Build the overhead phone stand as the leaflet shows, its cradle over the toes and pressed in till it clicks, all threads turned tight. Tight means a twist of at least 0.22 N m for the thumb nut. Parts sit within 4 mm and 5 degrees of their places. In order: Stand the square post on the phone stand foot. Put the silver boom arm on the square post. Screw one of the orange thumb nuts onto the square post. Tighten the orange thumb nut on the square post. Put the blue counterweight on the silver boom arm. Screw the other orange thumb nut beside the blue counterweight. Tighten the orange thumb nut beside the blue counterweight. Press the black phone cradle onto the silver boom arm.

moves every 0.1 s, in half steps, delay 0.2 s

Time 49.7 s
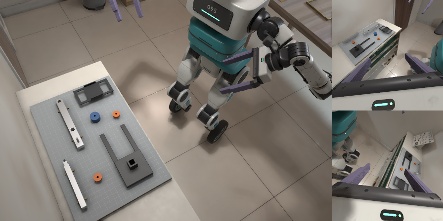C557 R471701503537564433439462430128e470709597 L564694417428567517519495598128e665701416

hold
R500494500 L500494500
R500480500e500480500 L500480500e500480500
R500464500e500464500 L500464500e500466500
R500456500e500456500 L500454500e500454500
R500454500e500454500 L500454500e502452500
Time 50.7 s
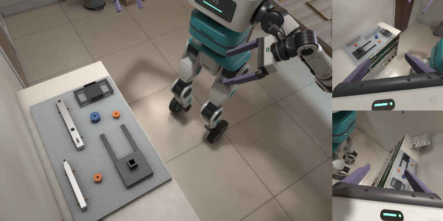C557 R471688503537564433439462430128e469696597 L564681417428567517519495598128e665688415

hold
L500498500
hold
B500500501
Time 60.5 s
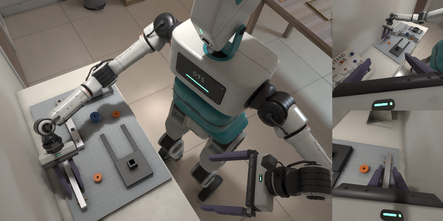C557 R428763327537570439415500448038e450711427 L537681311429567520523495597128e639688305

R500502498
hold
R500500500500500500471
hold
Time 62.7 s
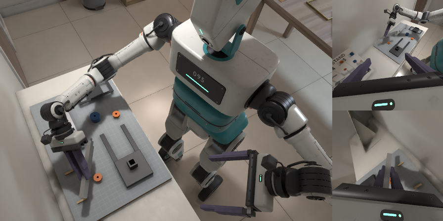C557 R443739334536571439426561528019e448714440 L537681311429567520523495597128e639688305

R546470525532560447500
R546472525533560445500
R548474525531560445500
R548478525530560447500
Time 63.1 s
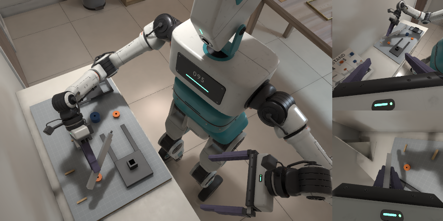C557 R452733339536571440468570564019e449716445 L537681311429567520523495597128e639688305

R550480526532560447500e514518511
R550480526532560447500
R552484526530560447500
R552490528530560447500
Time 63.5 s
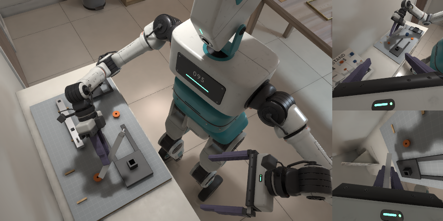C557 R463729344536571439528554580019e451720448 L537681311429567520523495597128e639688305

R552496528530558447500
R550502526530556451500
R546514525524544460500
R539526521518532471500
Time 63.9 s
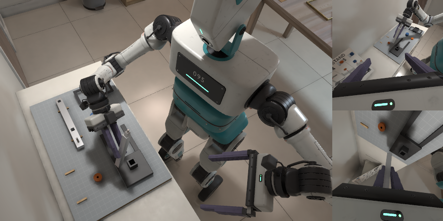C557 R475728351536571439578513561019e455724452 L537681311429567520523495597128e639688305

R524528513510518481500
R509524504503506493500
R502514500
hold
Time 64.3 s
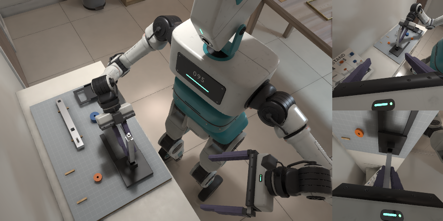C557 R480734354537570439585500552019e460728456 L537681311429567520523495597128e639688305

R500500500500502500500
R500498500
R500498500500500500500
R500500500
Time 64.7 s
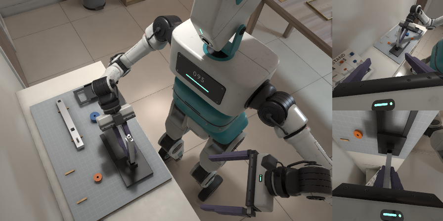C557 R480734354536571439586500551019e460729457 L537681311429567520523495597128e639688305

R500508502
R497514504
R498518502
R498518500
R500516500
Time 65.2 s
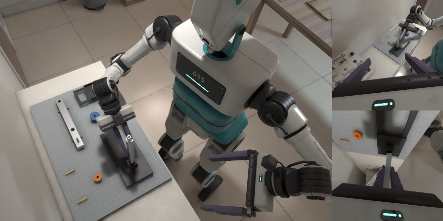C557 R479736354537571439586500552019e461729458 L537681311429567520523495597128e639688305

R500512500
R500506500
hold
hold
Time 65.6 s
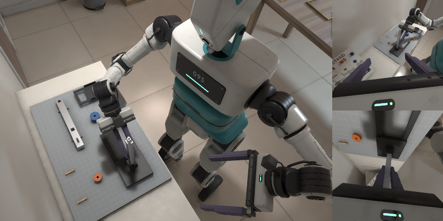C557 R479739354537571439586500552019e462730459 L537681311429567520523495597128e639688305

R500510502e510508502
R500520502
R500528500
R500528500
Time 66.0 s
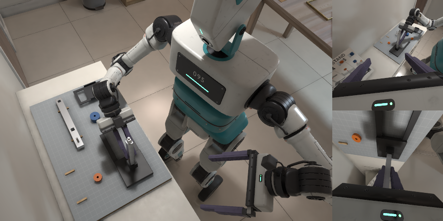C557 R479741354537570439586500552019e464731460 L537681311429567520523495597128e639688305

R500524500
R500516500500500500519
R500508500
hold
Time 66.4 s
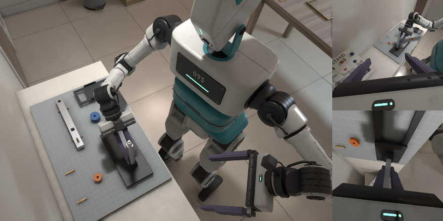C557 R479746354537571439586500552019e466732461 L537681311429567520523495597128e639688305

hold
hold
hold
R496490509
R488478518500500500512
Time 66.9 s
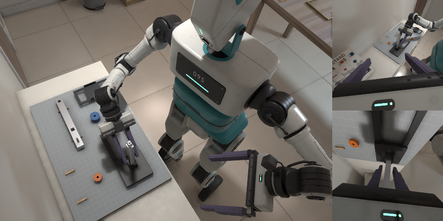C557 R479747354537570439586500552038e466732462 L537681311429567520523495597128e639688305

R482466529
R475458538500498502500
R463462544496490509500
R450472548492480519500
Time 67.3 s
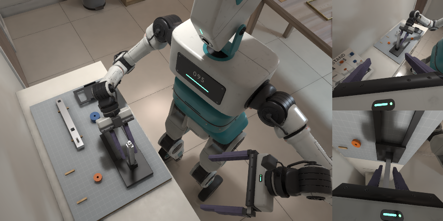C557 R476740360536571439585501552050e462729465 L537681311429567520523495597128e639688305

R443482546486462534500
R439488546481446547500
R439490544478440551500
R441492544478438553500
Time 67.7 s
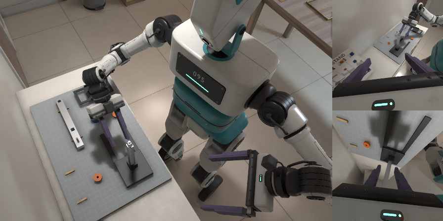C557 R464736370535573441566526571050e457722474 L537681311429567520523495597128e639688305

R439494542480436553500e484472519
R439496542480434553500e487476516
R439498542480432551500
R439498542481432549500
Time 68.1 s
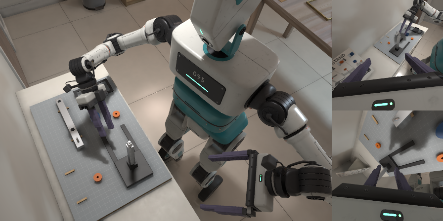C557 R452734378533577445519552583050e453715479 L537681311429567520523495597128e639688305

R440498540481432549500
R439500542481432549500
R439502542481432547500
R438502539483430546500
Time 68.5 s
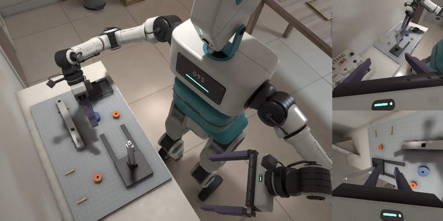C557 R437734388530581450450558564050e450709482 L537681311429567520523495597128e639688305

R438504539483428546500e489484496
R438506539483428546500e491486496
R438508539484428544500e490484498
R438510539486428544500e487482495
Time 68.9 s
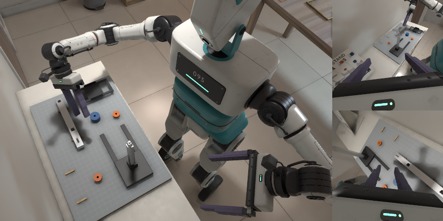C557 R425734396529584454413543525050e448706482 L537681311429567520523495597128e639688305

R438514537486428542500e487484494
R439518533487432538500e488486490
R446526529491448529500e490492488
R456532520494466519500
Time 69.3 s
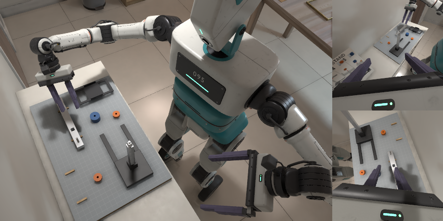C557 R411737404525587458405513470050e445702481 L537681311429567520523495597128e639688305

R474530507498482512500
R490524498499492506500
R498514498
R500506498
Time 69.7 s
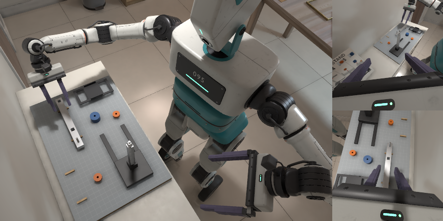C557 R403743407524588460414500449050e445702479 L537681311429567520523495597128e639688305

hold
hold
R502510498498500500500
R503524494494500497500
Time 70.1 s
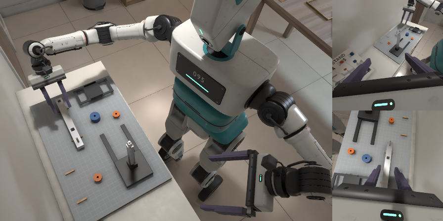C557 R403744407524589460414500449050e445703478 L537681311429567520523495597128e639688305

R508542487485500491500
R512556480478500486500
R515558476480500488500
R515550474485500493500
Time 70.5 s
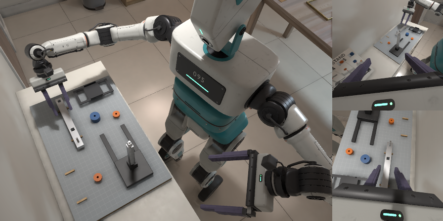C557 R405751405528584454414500449050e447707478 L537681311429567520523495597128e639688305

R517542477493500497500
R514534478
R509524483
R506516487
